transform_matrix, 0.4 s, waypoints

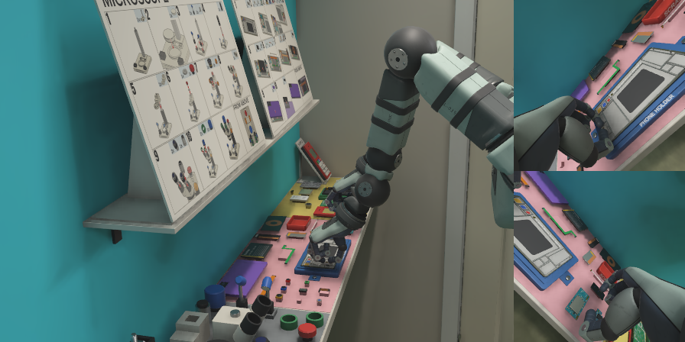R 456 -135 50, -1 1 -100, 100 -1 -1, 21, tips 14 16 91, 14 62 91, 5 37 63, -9 34 55. L 460 91 20, 0 0 -100, -100 -8 0, 0, tips 15 -30 90, 16 -47 92, 5 -38 53, -8 -35 47. Base. Camera 210 1266 591, 31 -91 -28, -95 -31 -5
right matrix: 0.008 1.000 -0.007 0.456 1.000 -0.008 0.007 -0.135 0.006 -0.007 -1.000 0.050; gripper: 0.021; thumb: 0.014 0.016 0.091; index: 0.014 0.062 0.091; middle: 0.005 0.037 0.063; ring: -0.009 0.034 0.055
left matrix: 0.077 -0.997 0.000 0.460 -0.997 -0.077 0.003 0.091 -0.003 0.000 -1.000 0.020; gripper: 0.000; thumb: 0.015 -0.030 0.090; index: 0.016 -0.047 0.092; middle: 0.005 -0.038 0.053; ring: -0.008 -0.035 0.047
base: 0.000 0.000 0.000

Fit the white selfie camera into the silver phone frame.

right matrix: 0.000 1.000 -0.002 0.457 1.000 0.000 -0.001 -0.135 -0.001 -0.002 -1.000 0.050; gripper: 0.022; thumb: 0.014 0.015 0.090; middle: 0.006 0.036 0.062; ring: -0.009 0.033 0.055
left matrix: 0.086 -0.996 0.003 0.460 -0.996 -0.086 0.002 0.091 -0.002 -0.003 -1.000 0.017; thumb: 0.015 -0.035 0.087; index: 0.017 -0.043 0.089; middle: 0.005 -0.038 0.052; ring: -0.008 -0.035 0.048
